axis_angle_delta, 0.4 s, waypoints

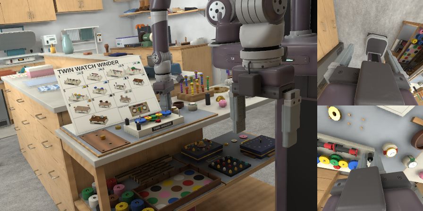R 119 -490 58, 0 0 -100, -91 -42 0, 23. L 405 175 195, 0 0 -100, 0 -100 0, 94. Base. Camera 842 469 401, -56 -79 -26, -79 60 -10

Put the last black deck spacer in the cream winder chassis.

right position: 0.0 -0.1 0.9; rotation: -0.90 -0.44 0.07 0.1; gripper: 2.1
left position: 0.0 0.0 0.0; rotation: -0.76 -0.65 -0.01 0.1
base: 0.0 0.0 0.0
